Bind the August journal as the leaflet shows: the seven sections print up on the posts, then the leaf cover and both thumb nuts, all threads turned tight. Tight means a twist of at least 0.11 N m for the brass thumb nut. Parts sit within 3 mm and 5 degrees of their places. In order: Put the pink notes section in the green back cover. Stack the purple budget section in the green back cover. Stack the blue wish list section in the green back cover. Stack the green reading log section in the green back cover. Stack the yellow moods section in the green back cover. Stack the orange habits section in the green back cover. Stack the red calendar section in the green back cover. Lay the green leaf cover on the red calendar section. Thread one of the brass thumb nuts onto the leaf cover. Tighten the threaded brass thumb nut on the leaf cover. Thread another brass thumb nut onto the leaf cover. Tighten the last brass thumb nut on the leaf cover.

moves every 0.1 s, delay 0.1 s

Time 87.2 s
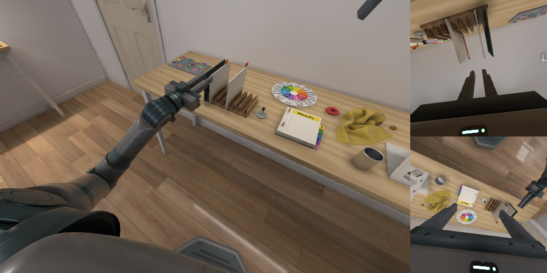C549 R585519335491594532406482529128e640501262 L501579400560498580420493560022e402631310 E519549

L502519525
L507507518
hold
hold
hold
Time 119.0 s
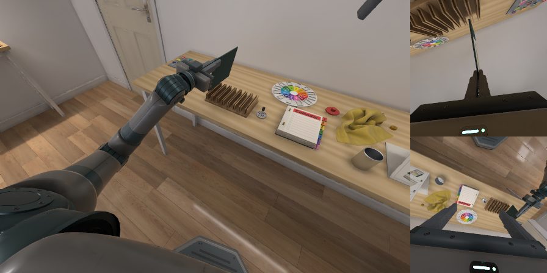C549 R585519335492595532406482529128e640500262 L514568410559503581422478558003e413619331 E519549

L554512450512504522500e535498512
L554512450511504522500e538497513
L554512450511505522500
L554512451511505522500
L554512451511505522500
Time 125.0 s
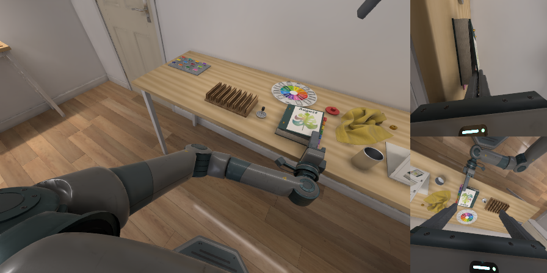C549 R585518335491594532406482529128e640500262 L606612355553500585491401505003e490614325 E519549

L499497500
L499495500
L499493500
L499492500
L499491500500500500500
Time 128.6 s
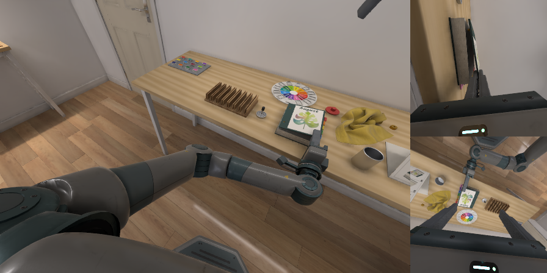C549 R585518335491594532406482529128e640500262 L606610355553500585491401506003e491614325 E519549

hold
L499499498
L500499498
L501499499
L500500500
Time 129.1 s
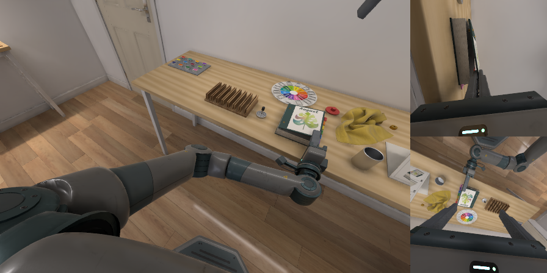C549 R585518335491594532406482529128e640500262 L606611354553501585491401506003e490614325 E519549

L499502501
hold
L498503500
hold
L498502499e499498502
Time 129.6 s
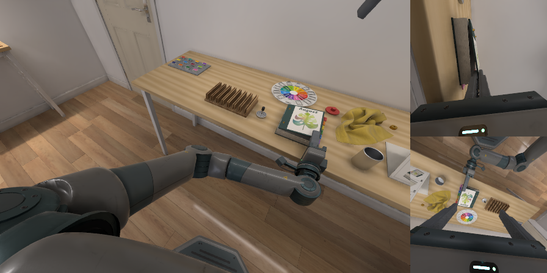C549 R585518335491594532406482529128e640500262 L606612355553500585491401506003e490615325 E519549

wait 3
L499499500
hold
L499498500
hold
hold
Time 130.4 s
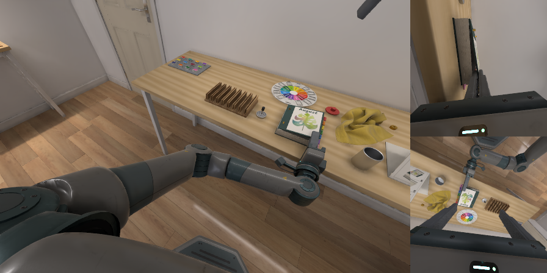C549 R585518335491594532406482529128e640500262 L606612355553500585491401506003e490614325 E519549

R504510493502501496483 L499495500498500497500
R511523486504502491460 L498492500497500496519
R520538478507503485466e520514475 L498491500496500495500
R526547472509504482469e523517469 L500494498496500495500
R529552469510504480500 L506495490
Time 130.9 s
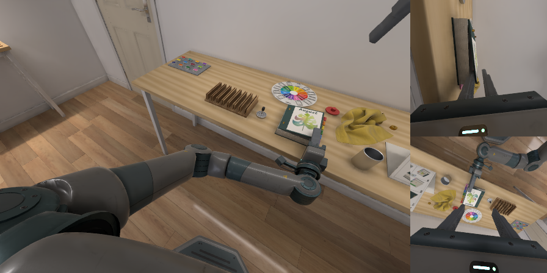C549 R590527331503593537405491531068e643503258 L606610355553501585487401509022e490614325 E519549

R528552468509504480488 L511495479
R524545472508504482500 L507491470
R518535478506503486500 L497486468498501501500
R510521486504502491500 L479481489494503504500e487497513
L464480514490506507500e467490533
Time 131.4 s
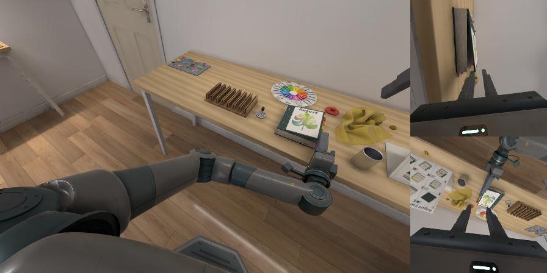C549 R600546320527584547407510536045e651510247 L607608346553502585485402512022e494616321 E519549

R500502497 L455481537487508509500e451482546
L452482546485509510500e445476549
L452482548484509510500e443472547
L452482548484509510500e443468544
L452482548484509510500e442464541
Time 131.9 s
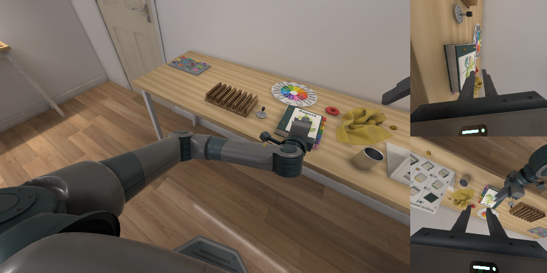C549 R601547319529583547408512536045e652512246 L590601361560526575501405532022e476609337 E519549

L452482548484509510500e442459537
L451482548484509510500
L451482548484509510500
L451482547484508510500
L451481547484509510500
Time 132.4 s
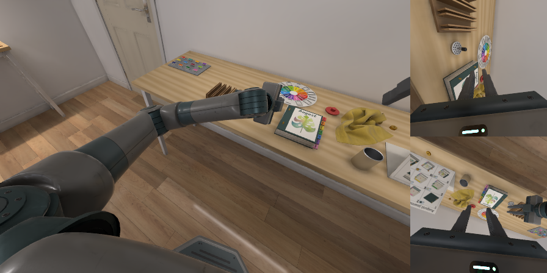C549 R601547318529583547408512536045e652512246 L571594381563550559519416551022e453593352 E519549

L451481546483509510500
L452481545484509510500
L458483538486507508500
L467486529489506506500
L479491517493504504500
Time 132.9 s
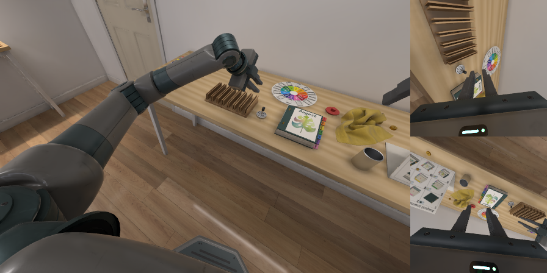C549 R601547318529583547408512536045e652512245 L553588400561569539536432564022e436575359 E519549

hold
hold
hold
hold
hold
B505499497
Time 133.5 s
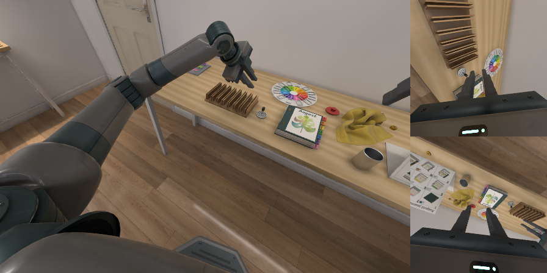C549 R601547318529583547408512536045e652512245 L549586403560573534540436566022e433571359 E519549

B513497492
B523495486
B532493481
B539490477
B544489473
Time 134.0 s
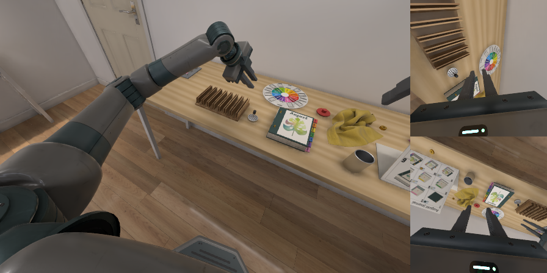C549 R601547319530583547408512536045e651512246 L549586403560573534540436566022e432571357 E519549

B549488470
B552487468
B552487468
R500500499 B551487468
B549488469
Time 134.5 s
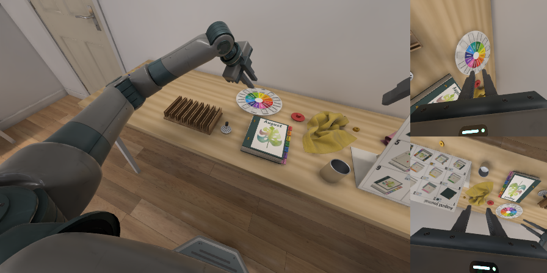C549 R601547318529583547408512536045e652512245 L549587403559573534540436566022e434571359 E519549

B546489472
B540490476
B533492480
B524494484
B516496490
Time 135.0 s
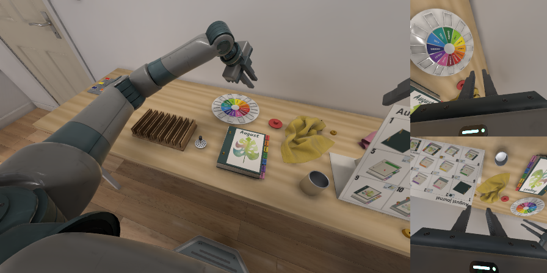C549 R601548318529583547408512536045e651512244 L549587402559573534540436566022e431571357 E519549

B507498496
hold
hold
hold
hold
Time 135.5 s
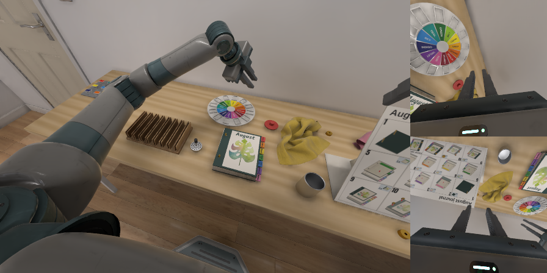C549 R601547318529583548408512536045e653512246 L549586403560572535540436566022e434571360 E519549

hold
hold
hold
E499500
R499499499 E484502
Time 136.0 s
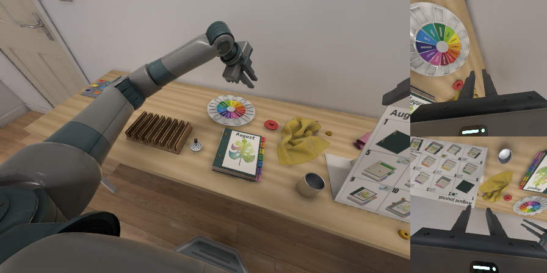C549 R601547318529583547408512536045e652512245 L549586403559573534540436566022e433571359 E519549

E456505
E422509
E394512
E378513
E379513
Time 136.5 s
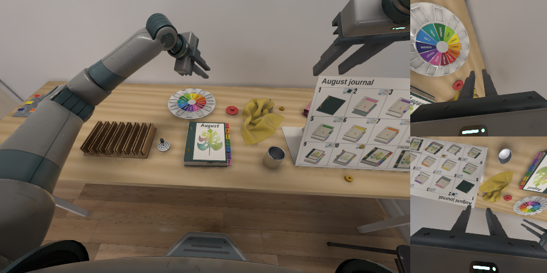C551 R566547349512583554401512503045e639511297 L489586411544573552515436575022e394570331 E499551

E397511
E430508
hold
hold
hold
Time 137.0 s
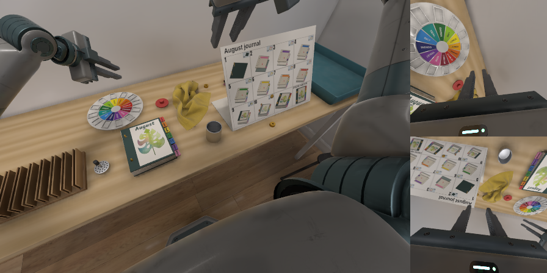C554 R510546367487583554409512460045e598510352 L413585390518573566482436575022e362569278 E474554

hold
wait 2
R501501498
R511509497497498499500
R522520495494496497500
R537532493490493495500
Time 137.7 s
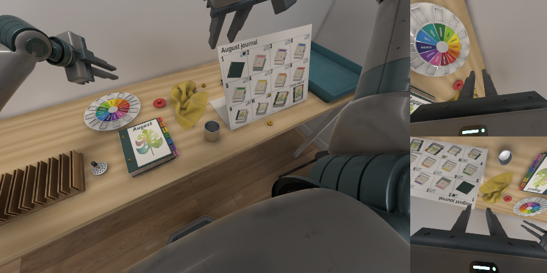C554 R510548367487584553410512458045e598511353 L412585390517573567481436575022e362569277 E473554

R548542492487491494500
R554547491485490493500
R556549490485489493500
R556549489485489493500
R556550488485489493500
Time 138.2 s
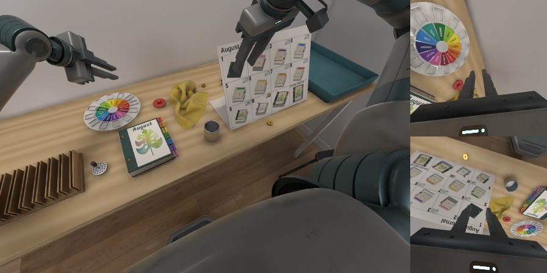C554 R530565364489593535417510445045e616526345 L412585389517573567481436575022e361569276 E473554

R557549489485489493500
R557549489485490492500
R557549489485490492500
R555550489485490492500
R548552491487491494500
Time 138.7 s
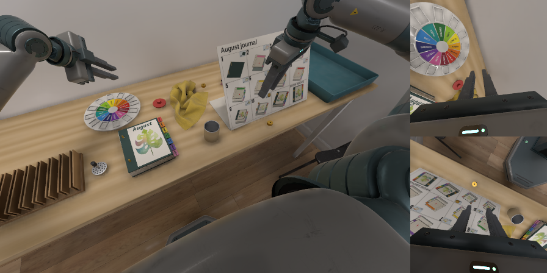C554 R553586361495599512428505431045e634540330 L412585390517573567481436575022e361569277 E473554

R539554492490493495500
R526556495494495496500
R515556496
R507551497
R503542498
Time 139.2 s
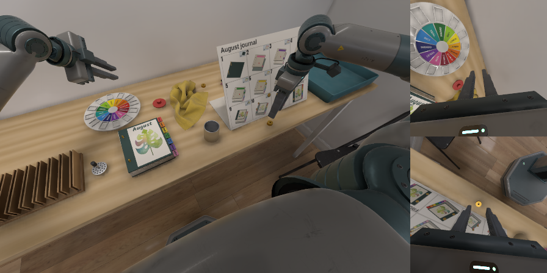C554 R566609359500600500434500425045e641546320 L412585390517573567481436575022e361569277 E473554

R500527499500500500500
hold
hold
hold
hold
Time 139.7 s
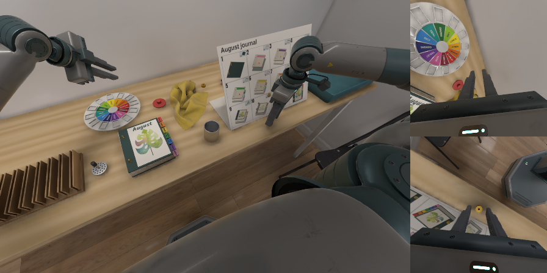C554 R566618358500600500434500425045e641547319 L412585390517573567481436575022e361569277 E473554

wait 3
R499498498
hold
R499498499
hold
hold
R499503499
R499507498
R499510498
R500510499
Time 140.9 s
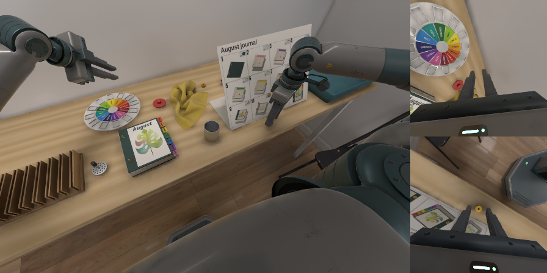C554 R566619358500600500434500425045e641548319 L412585390517573567481436575022e361569277 E473554

R500507499
hold
hold
hold
R499499499500500500460
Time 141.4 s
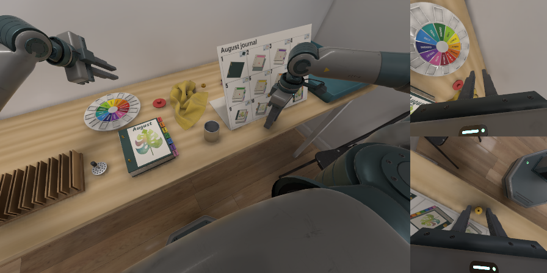C554 R566622358500600500434500425045e641548319 L412585390517573567481436575022e361569277 E473554

R499499499500500500460
R499499499500500500466
hold
R500499499
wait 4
R500485499
R500470499
R499451498
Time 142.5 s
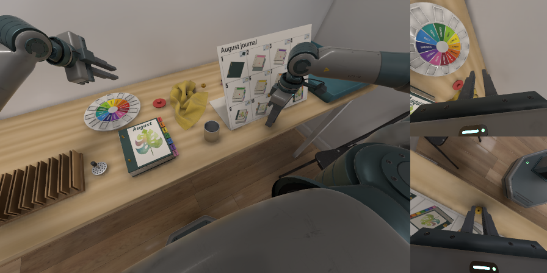C554 R566622358500600500434500425020e641548319 L412585390517573567481436575022e361569277 E473554

R495440497500499500500
R483438494500495500500
R468445491500491500500e478485531 Le501501501
R451461487500486499500
R439475483500483499500
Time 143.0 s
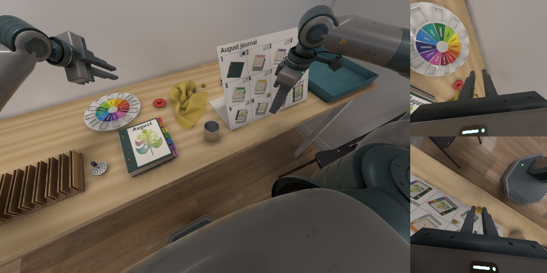C554 R563602358499600500436500423020e639545323 L412585390517573567481436575022e361569277 E473554

R432484481500481499500
R430490480500481500500e445479554
R430493480500481501500
R430494480500481501500
R430494479500481501500
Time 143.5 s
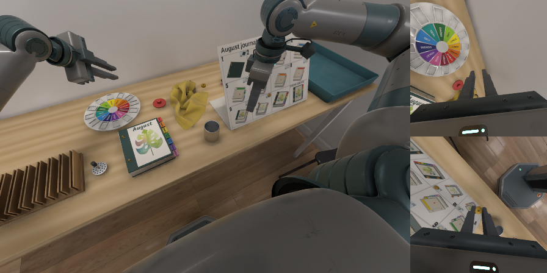C554 R538593352501600501456501410020e619536345 L412585390517573567481436575022e362569277 E473554

R430495478499481501500e426484541
R430497476499482501500
R431498474500483501500
R432500472500483501500
R433501471500484500500e418491522
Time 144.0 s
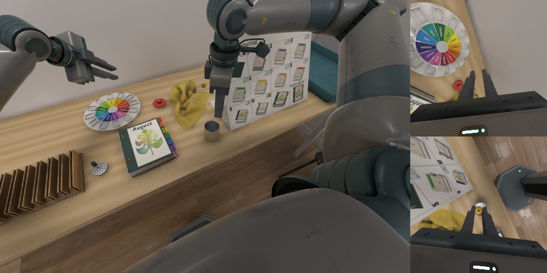C554 R507592342500600500483500401020e589530362 L412585389517573567481436575022e362569276 E473554

R433503470500485500500e417494517
R434504469500485501500e416495510
R434505468500486501500e419498506
R435505468500486501500
R435505467500486501500
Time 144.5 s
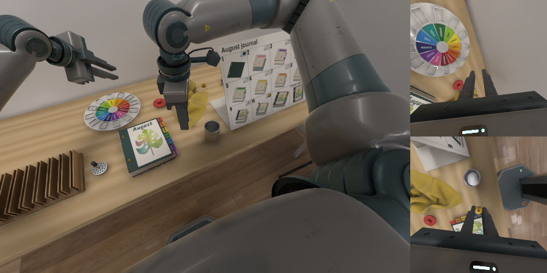C554 R480593331501600500505500400020e555527369 L412585389517573567481436575022e362569276 E473554

R435505468500486501500
R435505468500485501500e426504488
R435505468500486501500e427504483
R436506468500486501500e431503480
R439508470500487501500e435509478
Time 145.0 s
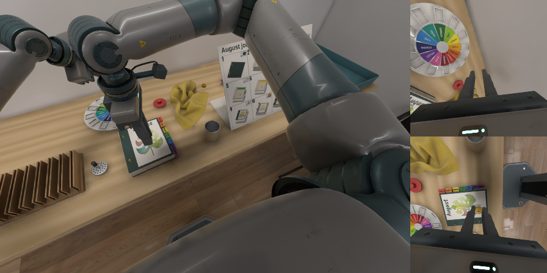C554 R453596318501600500525500403020e523527365 L412585389517573567481436575022e362569276 E473554

R451516476500489501500e450512482
R466524483500492501500e464519487
R481530490
R493530495500497501500
R499521499500495501500
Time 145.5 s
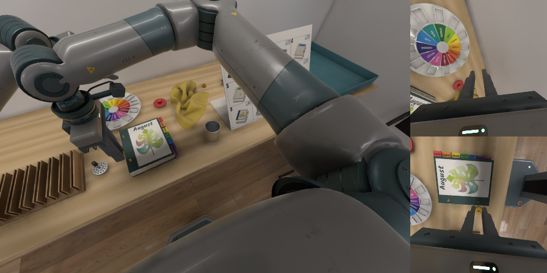C554 R434603309501600500539500408020e503532358 L412585389517573567481436574022e362569277 E473554

R501511499500493501500
R501503500500494500500
hold
hold
hold
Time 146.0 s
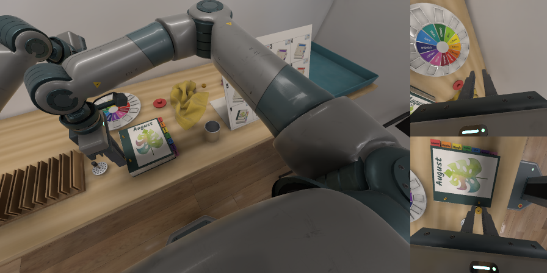C554 R433609309500600500545500411020e502536358 L412585389517573567481436574022e362569276 E473554

hold
hold
hold
R503500499
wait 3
R501499500
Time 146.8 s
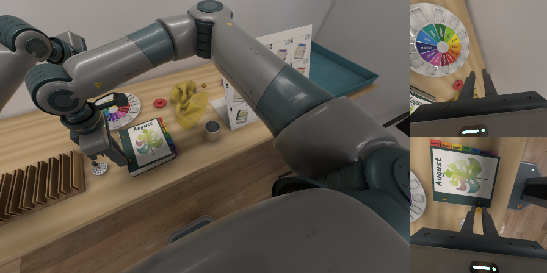C554 R434609309500600500545500411020e502537359 L412585389517573567481436574022e362569276 E473554

hold
hold
R506500503
R511502506
R513504506500500501500
R511505505
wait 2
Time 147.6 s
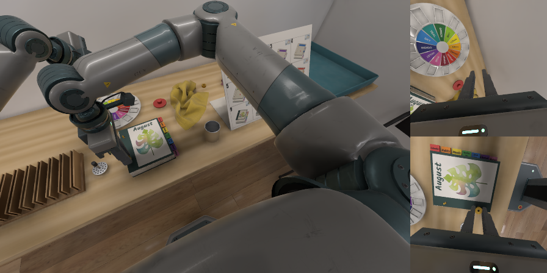C554 R437610311500600500545500411020e505538360 L412585389517573567481436574022e362569276 E473554

hold
R501499500
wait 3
R501500500
hold
hold
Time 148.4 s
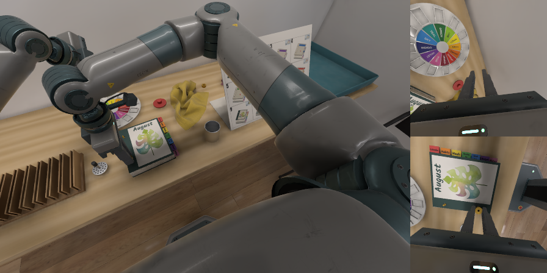C554 R437611311500600500545500411020e506538361 L412585389517573567481436574022e362569276 E473554

hold
R501500499
hold
R501501499
R502501499
hold
R502501500
